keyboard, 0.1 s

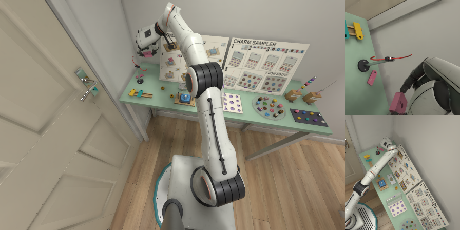R -168 424 778, -15 84 52, -97 -3 -24, 30, tips 22 32 176, 22 103 178, 9 64 90, -14 60 80, -31 59 72. Base. Camera 584, 0 83 55, 100 0 0

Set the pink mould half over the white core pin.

> d12 r10 s14 e1 x15
